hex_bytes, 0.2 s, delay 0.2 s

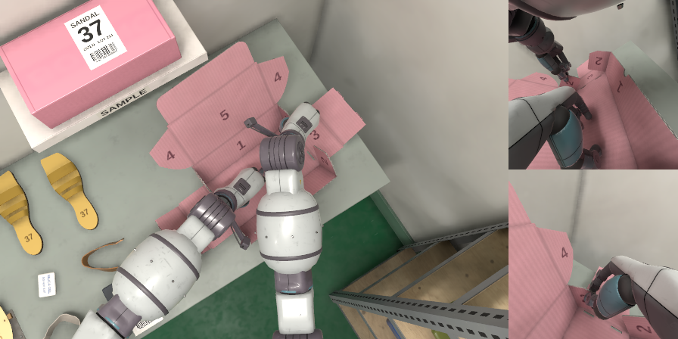R 103 1164 406, -14 97 20, 73 -4 68, 0, tips 35 60 148, 32 76 152, 8 44 90. L -20 1228 240, -7 99 11, -62 4 -78, 37, tips 19 -22 145, 21 -103 149, 9 -55 93. Base. Camera 1245, 0 97 24, 100 0 0

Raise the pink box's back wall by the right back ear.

7807E78167F1867801FFF800800800800800800800800800800800800800800800A427FE80F8017FE80C805800800800800800800
